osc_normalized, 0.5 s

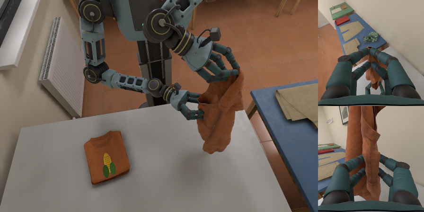R 481 83 1126, 74 67 4, 67 -74 -1, 18, tips 19 -15 131, 19 19 131, -19 18 131, -19 -17 131. L 509 111 1361, 40 75 -52, 82 -55 -17, 0, tips 19 4 132, 19 -11 132, -19 -7 132, -19 7 132. Base. Camera 810 -125 1753, -53 7 -84, 23 97 -6

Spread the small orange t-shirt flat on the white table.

[0.000, 0.000, 0.000, 0.000, 0.000, 0.000, 0.95, 0.000, 0.048, 0.000, 0.000, -0.019, 0.000, 0.000, -0.035, 0.000, 0.000, 0.044, 0.000, 0.000, 0.000, 0.000, 0.000, 0.000, 0.000, 1.00, 0.000, 0.000, 0.000, 0.000, 0.000, 0.000, 0.000, 0.000, 0.000, 0.000, 0.000, 0.000, 0.000, 0.000, 0.000]
